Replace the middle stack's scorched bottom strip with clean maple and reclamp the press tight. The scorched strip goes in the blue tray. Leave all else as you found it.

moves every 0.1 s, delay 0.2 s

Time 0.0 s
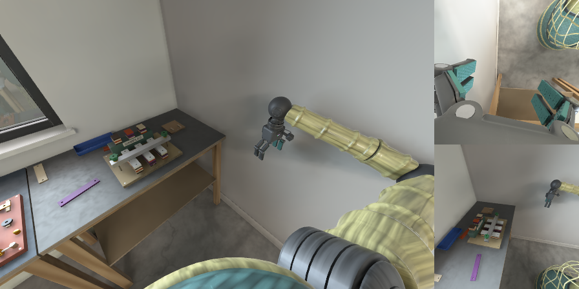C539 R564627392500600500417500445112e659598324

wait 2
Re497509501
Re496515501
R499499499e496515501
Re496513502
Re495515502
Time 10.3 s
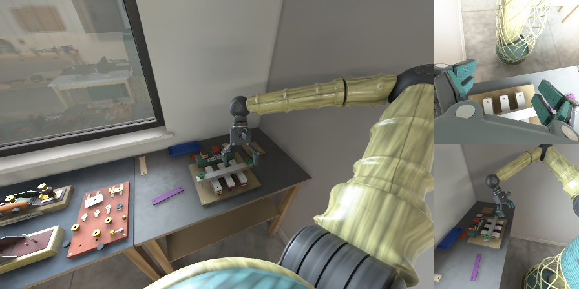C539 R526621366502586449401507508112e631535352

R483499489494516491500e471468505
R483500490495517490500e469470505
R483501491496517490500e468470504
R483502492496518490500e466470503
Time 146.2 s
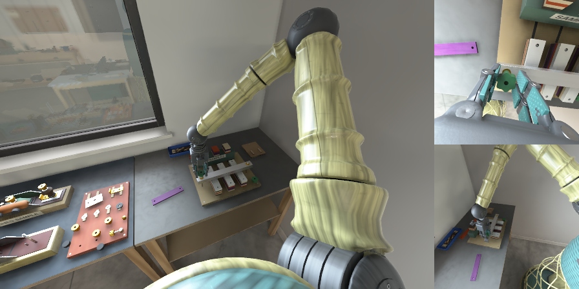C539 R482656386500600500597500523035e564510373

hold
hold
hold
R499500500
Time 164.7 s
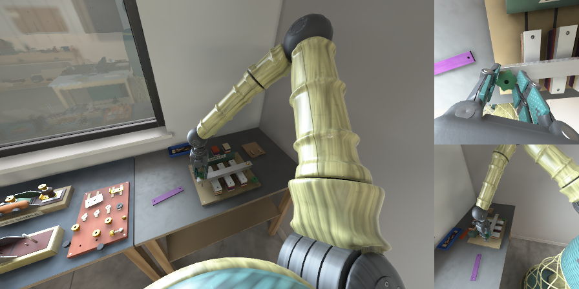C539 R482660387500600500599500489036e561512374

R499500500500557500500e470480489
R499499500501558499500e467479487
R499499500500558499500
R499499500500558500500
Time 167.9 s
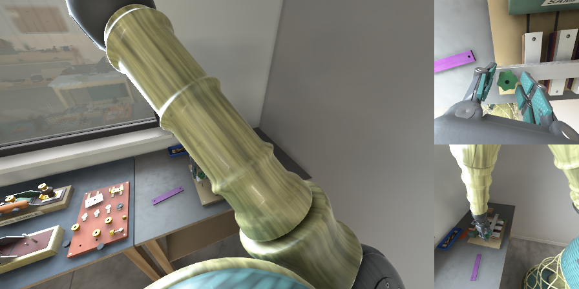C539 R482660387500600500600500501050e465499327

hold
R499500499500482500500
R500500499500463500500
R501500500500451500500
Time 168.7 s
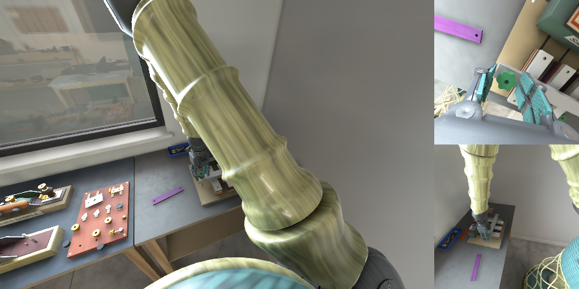C539 R482660387501600500578499563050e476494334

R500500501500443500500e534494519
R500500500500443501500
R500500500500443500500
R500500499500443500500
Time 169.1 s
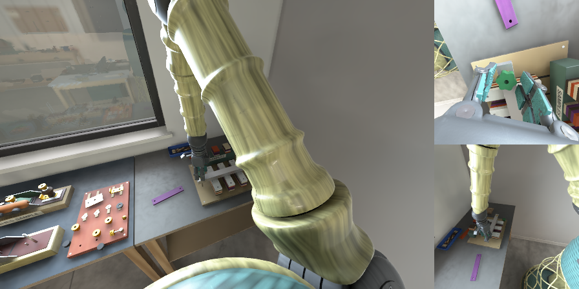C539 R482660387501600500503500600050e490491342

R499500499499443500500
R500499500499443500500
R501500500500443500500
R501500500500443500500
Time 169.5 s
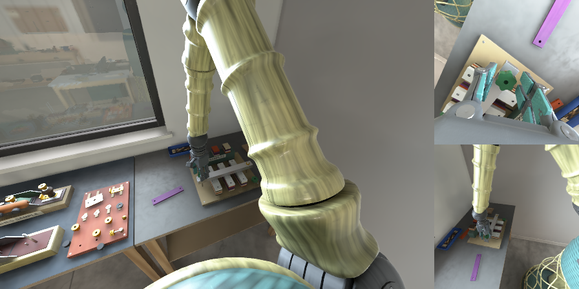C539 R482660387500600500427500568050e502490348

R499500499500443500500
R499499500500444500500e530504515
R500500500500443500500
R501500500500443500500
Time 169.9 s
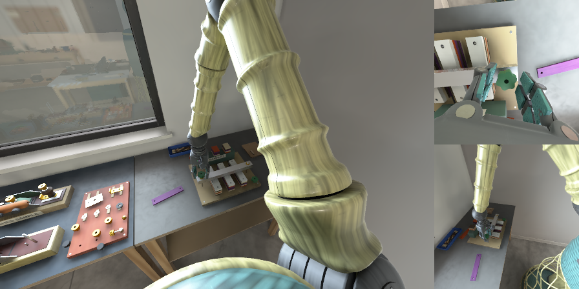C539 R482660387500600500401500489050e513491354

R501500499500443500500
R499500499500443500500e539512517
R499500500500443500500
R500500500500443500500
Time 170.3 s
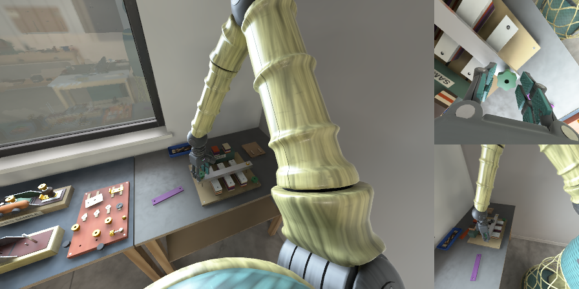C539 R482660387500600500443500418050e526493360

R501500500499443500500
R500500499499443500500
R500500500500443500500e536522515
R500500500500444500500
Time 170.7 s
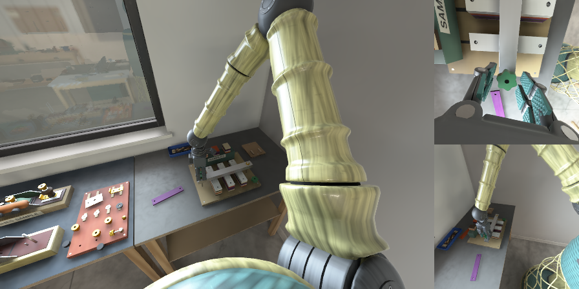C539 R482660387500600500524500403050e543500367

R500500499500445500500
R499500499500446501500e526518508
R499500499500447501500
R500500500500457500500e518515506
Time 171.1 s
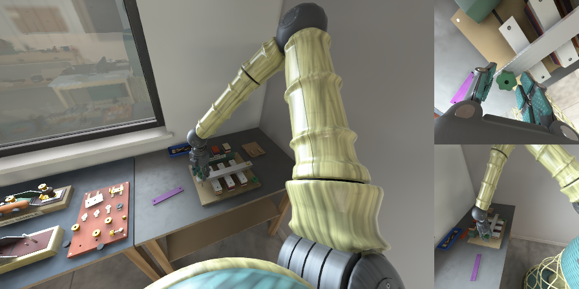C539 R482660387501600500588500453050e557509373

R500500500500471500475
R499500500500485500500
hold
hold
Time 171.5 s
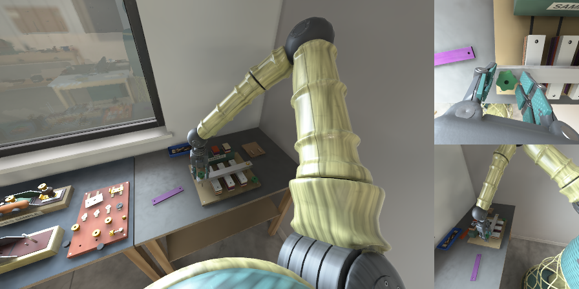C539 R482660387500600500599500514049e565515375

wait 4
R499499498
hold
hold
R499499498500520500500
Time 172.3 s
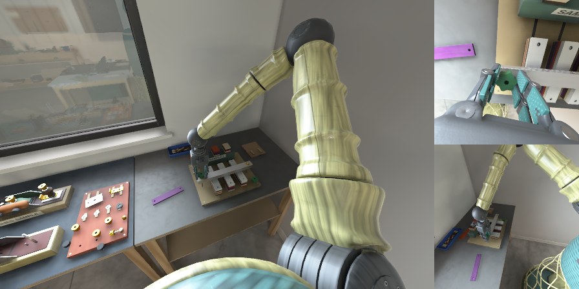C539 R482660387500600500598500519035e565515375

R499499498500541500500e486489496
R498499498500551500500
R498499498500554500500
R498499498500556500500e474481491
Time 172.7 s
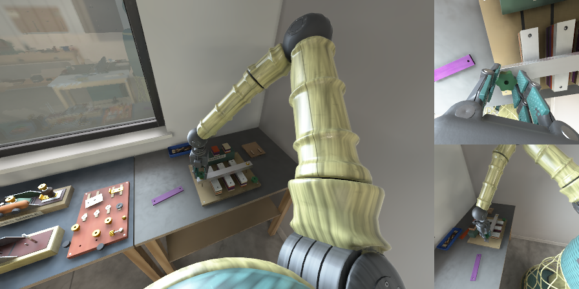C539 R482660387500600500598500481035e562513374

R498499498500557500500
R498499498500558500500
R498499498500559500500e465480486
R497499499500559500500
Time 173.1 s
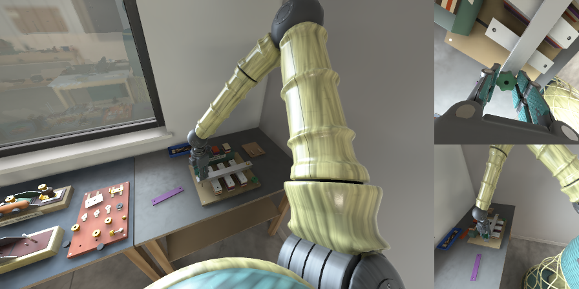C539 R482660387500600500553500415035e551505371

R497499499500559500500
R497499499500559500500
R497499499500560500500
R497499500500560500500e463489483
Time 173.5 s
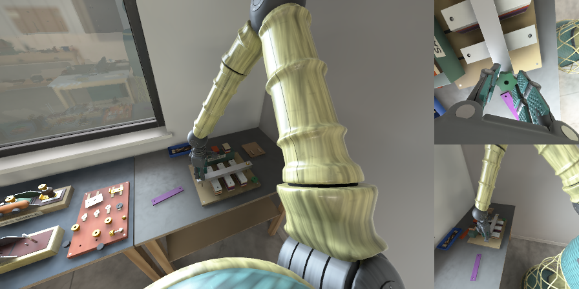C539 R482660387500600500470500405035e535497365

R497499500500559500500
R498499500500559500500
R498499500500560500500
R498499500500560500500e472496486
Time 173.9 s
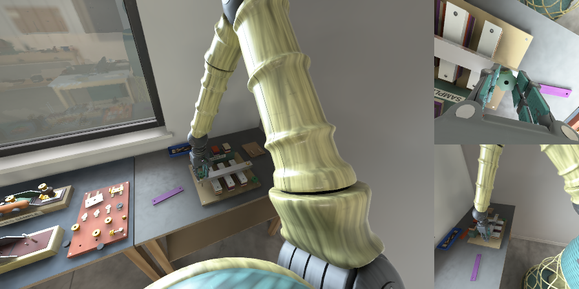C539 R482660386500600500404500472035e516491356

R498498500500559500500
R498498500500559500500
R498498500500559500500
R499498500500559500500e475500487
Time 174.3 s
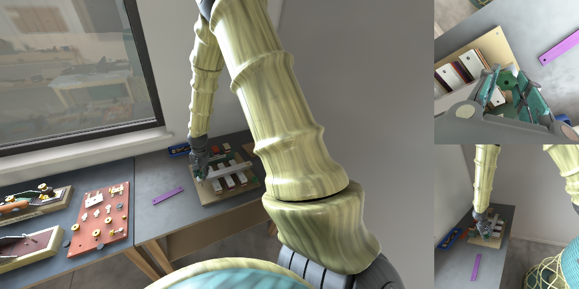C539 R482660386500600500412500547035e507490351

R499498500500559500500
R499498500500558500500e474501485
R499498500500558500500e474502485
R499498499500556499500
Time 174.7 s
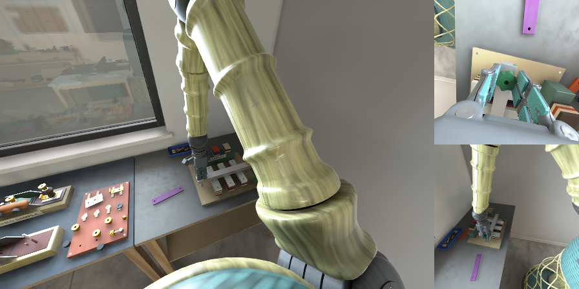C539 R482660386500600500480500598035e496490345

R499498499500553499500e473504484
R499498499500542500500
R499498499500529500500
R499498499500519500500
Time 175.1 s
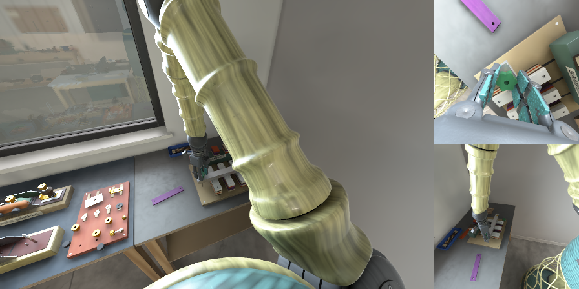C539 R482660387500600500557500582035e485492339

R499498498500512500500
R499498498500509500500
R499498498500509500500
R499498498500508500500
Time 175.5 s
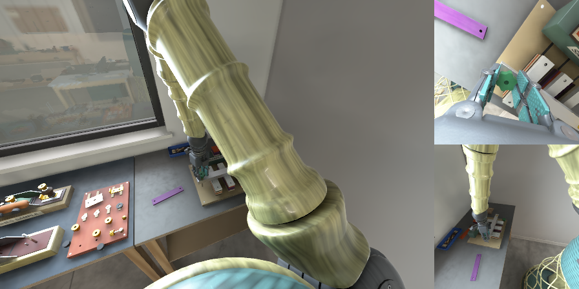C539 R482660387500600500576500565035e480493337

R498498498500508500500
R498498498500508500500
R499498498500509500500
R499499499500499500500
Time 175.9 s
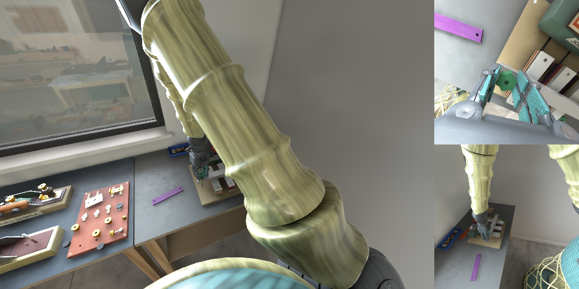C539 R482660387500600500583500556035e478494335

hold
hold
hold
hold
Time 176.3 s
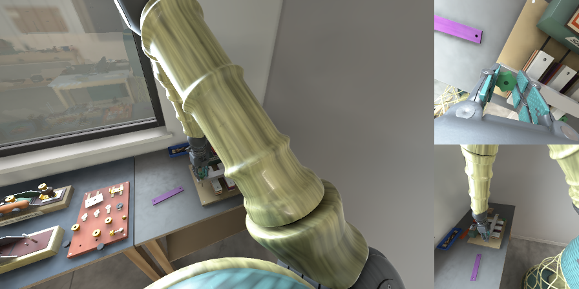C539 R482661387500600500584500555035e477494335

R499499499500500500500
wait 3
R499499499500499500517
hold
hold
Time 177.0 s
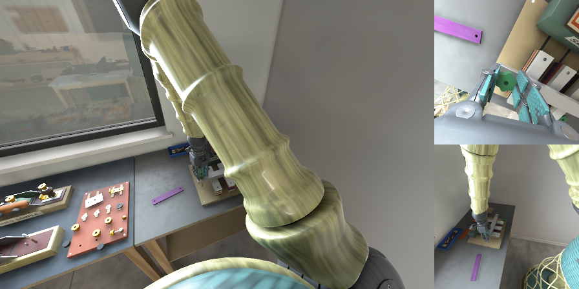C539 R482661387500600500584500555035e477494335

R501500500500500500500
R501500500
R500495499500499500500
R500488498500498500500
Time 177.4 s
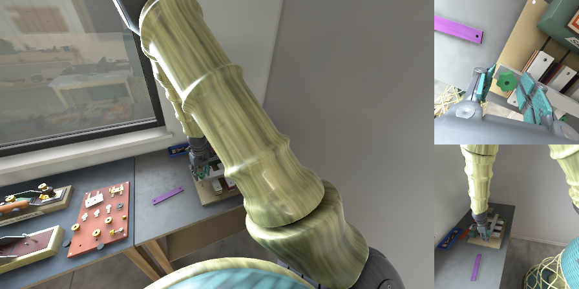C539 R482660387500600500584500555052e477494335

R503480499500496500497
R507476500500492500500
R519481502500478500500
R533488504500462500500
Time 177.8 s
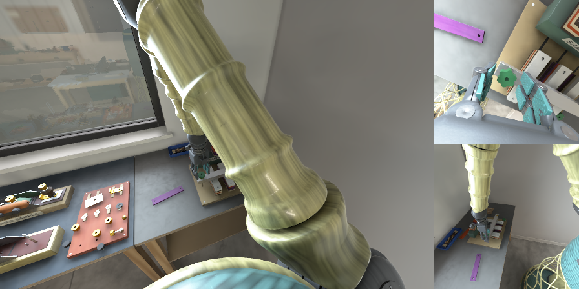C539 R482656387500600500582500557050e478491332

R545495506500451500500
R549499506500446499500
R549502506500444499500
R548503505500444499500e568497526
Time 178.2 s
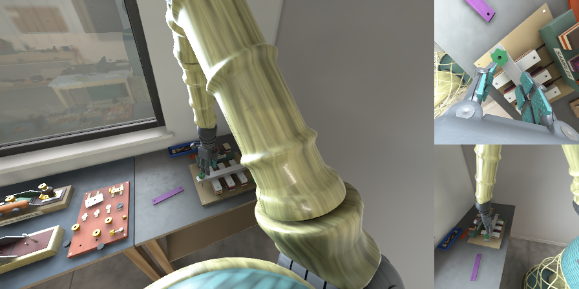C539 R495650388500600500544500590049e496483337

R549506505500444500500e568500524
R550507506499443500500e564504520
R550510506500443499500e562507517
R548511505500444499500
